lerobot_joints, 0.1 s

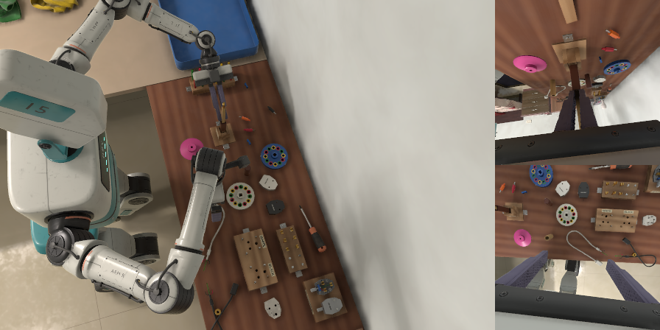R joints 118 36 -94 102 -65 97 -113, 413 -141 294, 0 0 -100, 0 -100 0, 128. L joints 89 60 -110 86 -25 53 87, 499 185 124, 9 -83 -55, 100 10 1, 9. Torso joints 291. Base. Camera 366 -513 1514, 12 34 -93, 98 -19 6
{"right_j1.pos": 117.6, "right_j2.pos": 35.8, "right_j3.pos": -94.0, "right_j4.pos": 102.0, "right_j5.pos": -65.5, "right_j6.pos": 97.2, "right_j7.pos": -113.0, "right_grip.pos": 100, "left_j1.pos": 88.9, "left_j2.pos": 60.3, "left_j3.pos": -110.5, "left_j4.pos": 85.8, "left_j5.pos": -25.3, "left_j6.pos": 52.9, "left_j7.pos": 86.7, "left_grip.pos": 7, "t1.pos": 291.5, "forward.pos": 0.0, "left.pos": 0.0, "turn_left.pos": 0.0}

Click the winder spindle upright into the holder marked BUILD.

{"right_j1.pos": 117.4, "right_j2.pos": 35.1, "right_j3.pos": -94.2, "right_j4.pos": 100.5, "right_j5.pos": -65.5, "right_j6.pos": 97.5, "right_j7.pos": -113.8, "right_grip.pos": 100, "left_j1.pos": 86.0, "left_j2.pos": 58.5, "left_j3.pos": -111.4, "left_j4.pos": 84.1, "left_j5.pos": -26.2, "left_j6.pos": 50.7, "left_j7.pos": 85.1, "left_grip.pos": 0, "t1.pos": 288.9, "forward.pos": -0.1, "left.pos": -0.1, "turn_left.pos": 0.0}
